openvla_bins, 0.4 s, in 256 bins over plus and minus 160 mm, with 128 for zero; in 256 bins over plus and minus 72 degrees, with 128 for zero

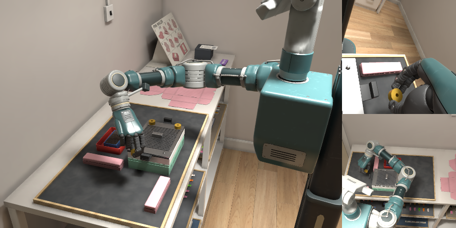R -117 116 1056, -2 88 47, 52 41 -75, 18, tips 15 31 124, 24 63 125, 6 64 125, -10 43 56, -22 42 51. Base. Camera 743, 2 -88 -48

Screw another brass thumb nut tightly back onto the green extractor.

126 107 161 129 93 109 8 128 128 128 128 128 128 128 128 128 128 128 128 128 128 128 128 128 128
